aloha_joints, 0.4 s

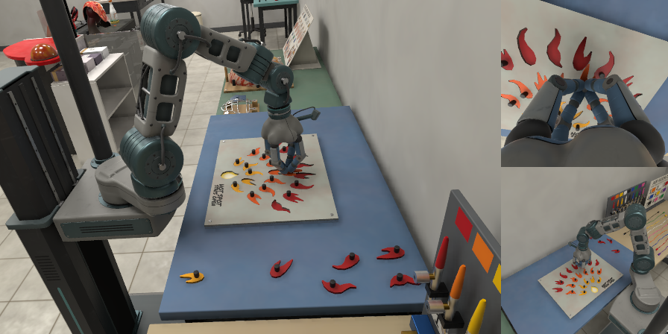R joints 40 -74 14 116 3 46 153, 489 84 61, 7 1 -100, -51 -86 -4, 6, tips 0 -12 157, 13 0 157, 0 13 158, -12 0 157. Torso joints 581. Base. Camera 459 -831 642, -7 84 -53, 100 2 -9
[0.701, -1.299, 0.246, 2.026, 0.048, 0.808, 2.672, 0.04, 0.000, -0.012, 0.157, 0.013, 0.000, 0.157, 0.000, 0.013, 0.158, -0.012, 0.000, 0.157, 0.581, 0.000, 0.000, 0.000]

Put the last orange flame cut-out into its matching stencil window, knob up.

[0.627, -1.380, 0.227, 2.082, 0.047, 0.780, 2.783, 0.00, 0.000, -0.001, 0.151, -0.004, 0.000, 0.148, 0.000, -0.005, 0.147, 0.004, 0.000, 0.148, 0.581, 0.000, 0.000, 0.000]
